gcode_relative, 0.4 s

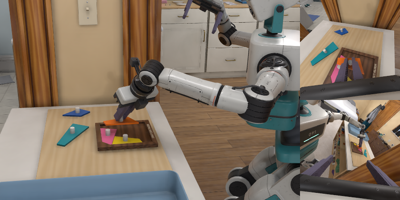R 366 -91 1134, 6 85 -52, 88 20 43, 128. L 526 439 900, 53 -40 -74, -60 -80 0, 15. Base. Camera 79 1603 1427, 27 -90 -35, -96 -29 1

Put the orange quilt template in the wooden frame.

T2 G91 G1 X19.2 Y-28.3 Z-14.7 A0.1 B-0.3 C-13.6 S0.0
